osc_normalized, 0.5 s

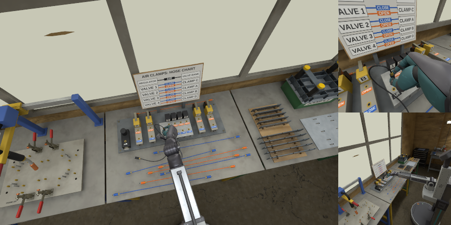R 913 75 141, 48 43 -76, 68 -73 1, 0, tips 13 39 122, 18 62 122, 7 33 70, -8 29 64, -17 31 56. Base. Camera 493 103 1165, 47 -7 -88, -19 -98 -2

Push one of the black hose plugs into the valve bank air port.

[0.010, 0.004, -0.135, 0.034, -0.017, -0.018, 1.00, 0.000, -0.067, 0.034, -0.019, 0.076, 0.026, 0.000, 0.000, 0.000, 0.000, 0.000, 0.000, 0.000, 0.000, 0.000, 0.000, 0.000, 0.000]
